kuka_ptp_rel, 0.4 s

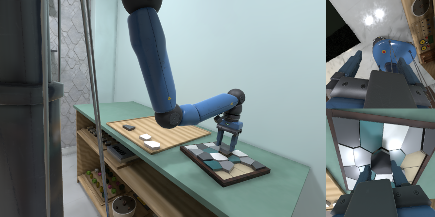R joints 68 14 95 0 -109 -18, 242 -622 826, 0 0 -100, -77 -64 0, 53. L joints 2 -17 127 0 -111 -2, 322 225 817, 0 0 -100, 0 -100 0, 94. Torso joints 657. Base. Camera -441 -262 1133, 97 -8 -23, -6 -99 11

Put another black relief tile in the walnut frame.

R: PTP_REL {A1 -0.08, A2 -0.42, A3 -0.38, A4 -0.06, A5 0.82, A6 0.06}
R: GRIP(43.2)
L: PTP_REL {A1 0.16, A2 0.11, A3 -0.16, A4 0.04, A5 0.01, A6 -0.14}
